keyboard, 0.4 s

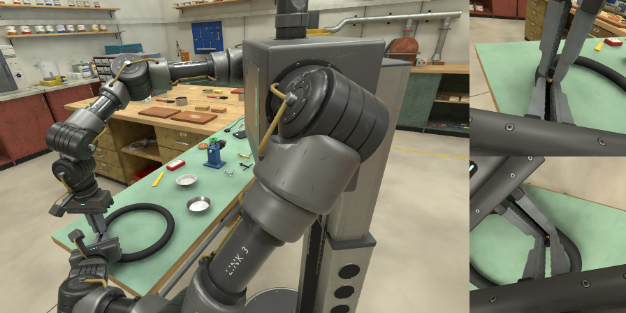R -427 500 550, 0 100 0, -100 0 5, 9. L -424 531 542, -37 26 89, 92 0 38, 9. Base. Camera 568, -2 46 89, 100 5 0

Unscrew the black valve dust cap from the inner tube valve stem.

R> s1 q47 x9 L> x9
